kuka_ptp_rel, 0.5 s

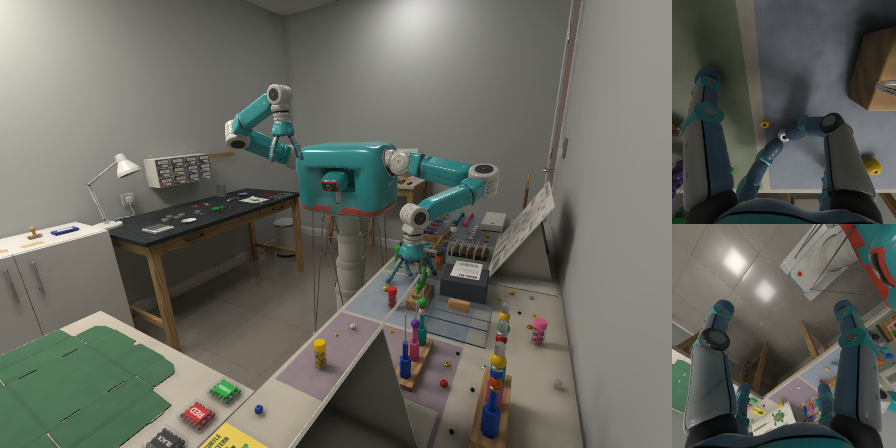R joints 107 36 -50 96 115 -114 2, 349 -60 398, 0 0 -100, 0 100 0, 126, tips 0 -73 123, 72 0 123, 0 72 123, -72 0 123. L joints 20 83 -38 119 -105 75 86, 335 425 8, 0 -1 -100, 69 72 0, 9, tips 0 11 111, 84 0 118, 0 -11 111, -84 0 118. Torso joints 424. Base. Camera 1261 728 496, -81 -51 -29, -53 85 -5

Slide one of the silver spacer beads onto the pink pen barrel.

R: PTP_REL {A1 0.00, A2 -0.05, A3 -0.03, A4 -0.08, A5 -0.04, A6 0.00, A7 -0.05}
L: PTP_REL {A1 5.14, A2 5.64, A3 5.32, A4 -1.26, A5 10.74, A6 5.52, A7 -4.03}
L: GRIP(0.0)
L: SET_index({index_x -7.0, index_y 0.0, index_z 2.7})
L: SET_ring({ring_x -2.2, ring_y 0.0, ring_z -1.3})
